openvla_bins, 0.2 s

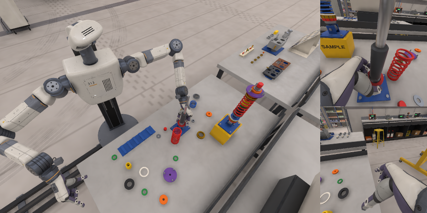R -356 392 685, 57 40 72, 19 79 -59, 72, tips 15 -12 123, 15 106 124, 6 43 74, -10 40 66, -21 39 60. L 155 116 1050, -39 87 30, -81 -48 33, 33, tips 16 -14 125, 15 -80 125, 6 -44 63, -10 -43 56, -22 -41 51. Base. Camera 987, 3 -60 -80

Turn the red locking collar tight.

128 128 128 128 128 128 191 128 128 128 128 128 128 128 128 128 128 128 128 128 128 128 130 126 129 128 132 133 48 128 128 128 128 128 128 128 128 128 128 128 128 128 128 128 128 128 128
